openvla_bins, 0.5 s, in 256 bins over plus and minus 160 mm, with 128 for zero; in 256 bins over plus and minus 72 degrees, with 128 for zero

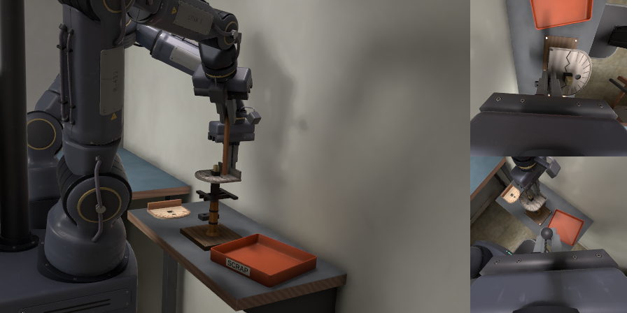R -15 -83 1190, 10 68 72, 96 11 -24, 8. L -14 30 1437, -6 97 22, -85 6 -52, 4. Base. Camera 531, 6 -97 -22

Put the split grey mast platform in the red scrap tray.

128 128 128 128 128 128 13 137 83 110 128 128 128 0 128 128 128
